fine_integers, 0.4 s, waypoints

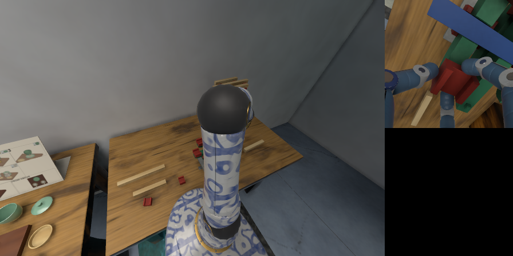R 312 -242 221, 4 1 -100, 100 -1 4, 34, tips 0 -22 145, 24 11 146, -24 11 146. Base. Head -24 45. Camera 15 118 802, 65 -29 -70, -41 -91 0
31222,-24162,22074,22199,21929,499,3398,0,-2208,14490,2404,1143,14622,-2384,1103,14631,0,0,0,-4215,7817

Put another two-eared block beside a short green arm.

31091,-24226,20674,21926,21849,646,1896,0,-2194,14457,1700,1041,14432,-1680,964,14432,1,0,1,-4221,7821
